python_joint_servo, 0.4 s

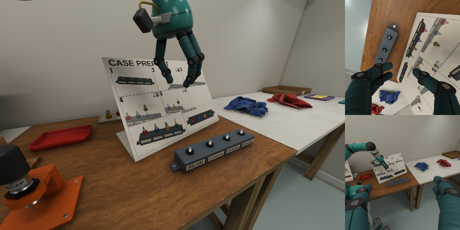R joints 33 60 52 138 -64 92 -72, 277 -248 430, 57 74 -35, 78 -62 -4, 126, tips 0 -75 146, 12 74 147, -12 74 147. L joints 86 80 -61 126 -91 87 158, 416 244 214, 28 1 -96, -3 100 0, 41, tips 0 30 145, 12 -29 146, -12 -29 146. Torso joints 485. Head 41 22. Camera 179 61 239, 70 60 -38, 65 -76 0
right.servo_j([0.578, 1.049, 0.901, 2.409, -1.121, 1.603, -1.256])
right.gripper.move(0.126)
right.move_thumb(0.000, -0.075, 0.146)
right.move_index(0.012, 0.074, 0.147)
right.move_middle(-0.012, 0.074, 0.147)
left.servo_j([1.494, 1.405, -1.062, 2.199, -1.586, 1.511, 2.752])
left.gripper.move(0.041)
left.move_thumb(0.000, 0.030, 0.145)
left.move_index(0.012, -0.029, 0.146)
left.move_middle(-0.012, -0.029, 0.146)
torso.move(0.485)
head.move(0.708, 0.391)

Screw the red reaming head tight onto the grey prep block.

left.servo_j([1.491, 1.678, -0.975, 2.267, -1.726, 1.436, 2.633])
left.gripper.move(0.042)
